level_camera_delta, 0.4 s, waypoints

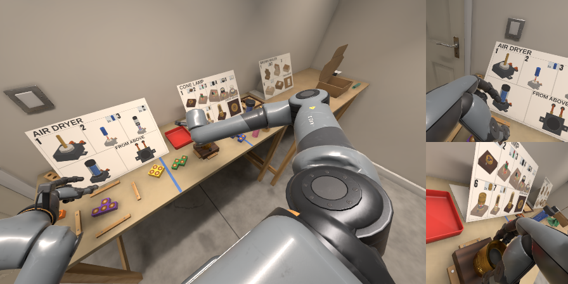R -41 508 536, 0 100 1, 35 -1 94, 60, tips 17 7 124, 27 84 125, 6 84 125, -13 42 57. L -415 425 229, 21 69 69, 95 1 -30, 29, tips 16 -15 123, 26 -77 125, 6 -44 74, -13 -40 66. Base. Head -33 45. Camera 594, 0 71 71, 100 0 0

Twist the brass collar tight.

R502500499500408499503i500502500m500503499r500498508 L500500500500500500499t500500500i500500500m500500500r500500500 E501500
